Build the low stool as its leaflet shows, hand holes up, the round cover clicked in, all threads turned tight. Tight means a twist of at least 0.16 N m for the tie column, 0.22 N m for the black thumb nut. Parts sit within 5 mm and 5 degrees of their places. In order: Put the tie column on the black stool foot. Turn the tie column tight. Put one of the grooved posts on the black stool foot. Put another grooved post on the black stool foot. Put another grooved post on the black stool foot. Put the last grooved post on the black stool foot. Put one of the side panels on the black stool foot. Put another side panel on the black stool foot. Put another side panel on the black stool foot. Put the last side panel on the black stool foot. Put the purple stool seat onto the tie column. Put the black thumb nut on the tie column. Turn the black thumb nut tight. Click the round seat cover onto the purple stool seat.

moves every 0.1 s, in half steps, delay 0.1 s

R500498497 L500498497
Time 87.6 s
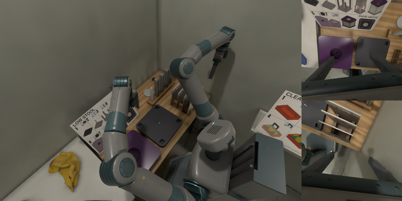C552 R598675448500600500543500590128e533621397 L461682365500600500543500590128e466630281

R500496497 L503496497
R500490497e497494500 L503490497e499494502
R503482497e497486500 L503482497e499486502
R503472497e497476500 L500472497e499476502
R503464497e496466502 L500464497e497466503
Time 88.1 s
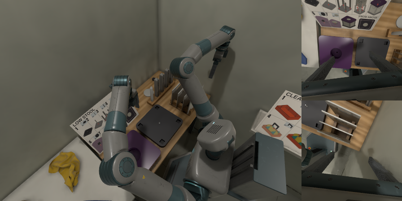C552 R598673448500600500543500590128e533619397 L461680365500600500543500590128e466628281

R500454497e496458502 L500454497e497458503
R500444497e497450500 L503446497e497450503
R500436497e497446500 L503438497e500446503
R503430497e500444500 L503432497e502444504
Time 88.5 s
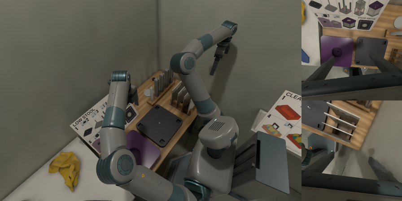C552 R598665448500600500543500590128e533611397 L461671365500600500543500590128e466620282

R503432497e500444500 L501432498e502444504
R503438497e497446500 L500438497e499446504
R500442497e497446500 L500442497e497448503
R500444497e496448502 L500444497e496448502
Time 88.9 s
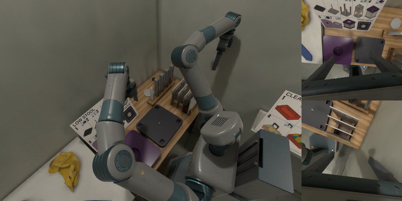C552 R598655448500600500543500590128e533602396 L461661365500600500543500590128e466611282

R500442497e497446500 L501444496e499446502
R503442497e497446500 L503442497e499446502
R503444497e497446500 L503444497e499446502
R503442497e497446500 L503442497e497446503
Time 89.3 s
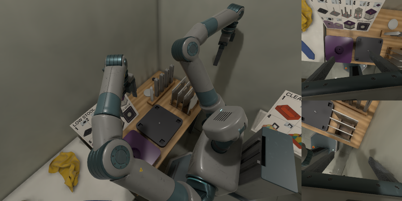C552 R598647448500600500543500590128e533595396 L461653365500600500543500590128e466604282

R500444497e496446502 L500444497e497446503
R500440497e496446502 L500442497e497446503
R501442496e496446502 L500442497e497446503
R501440496e497446500 L503440497e499446502
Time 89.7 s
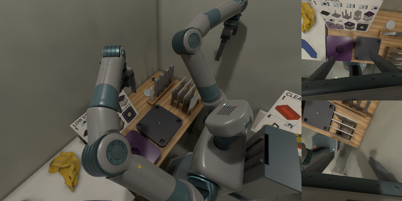C552 R598636448500600500543500590128e533584396 L461643365500600500543500590128e466593282

R503442497e497446500 L503442497e499446502
R503442497e497446500 L503444497e499446502
R503442497e496446502 L501442496e497446503
R500440497e496446502 L500440497e497446503
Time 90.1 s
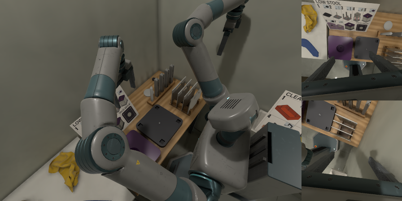C552 R598627448500600500543500590128e533575396 L461634365500600500543500590128e466583282

R500442497e494446500 L500440497e497446503
R500440497e496446499 L500442497e497446503
R501440496e497446500 L503442497e499446502
R501444496e497446500 L503444497e499446502
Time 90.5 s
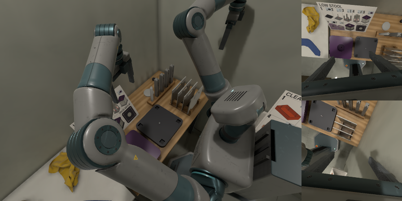C552 R598618448500600500543500590128e533565396 L461624365500600500543500590128e466574282

R503442497e497446500 L503442497e499446502
R503442497e496446502 L501442496e497446503
R503440497e496446502 L501440496e497446503
R501440496e496446502 L501442496e497446503
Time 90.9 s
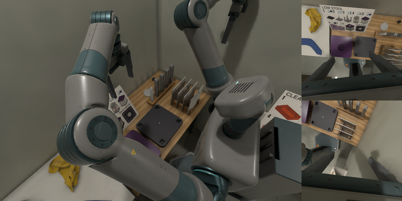C552 R598609448500600500543500590128e533556396 L461615365500600500543500590128e466565282

R501442496e494446500 L501444496e497446503
R501440496e496446499 L501442496e497446503
R501444496e494446500 L501442496e497446503
R500444497e494446500 L503442497e497446503
